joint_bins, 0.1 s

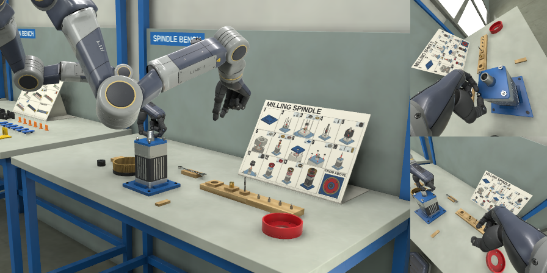R joints 77 40 -55 88 68 -84 -21, 465 -350 1152, -8 33 -94, 96 26 1, 12, tips 15 28 125, 15 66 125, 6 44 74, -10 40 66, -21 39 60. L joints 23 40 -62 62 59 -55 -43, 544 34 1009, 0 0 -100, -46 89 0, 6, tips 19 -31 106, 18 -61 108, 6 -43 66, -10 -40 59, -22 -40 53. Torso joints 843. Base. Camera -478 -1222 1382, 70 68 -22, 70 -71 1

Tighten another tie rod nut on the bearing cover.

128 128 128 128 128 128 128 29 128 128 128 128 128 128 128 128 128 128 128 128 128 128 128 128 117 130 140 90 131 178 17 128 128 128 128 128 128 128 128 130 128 127 131 128 128 128 128 128 128 128
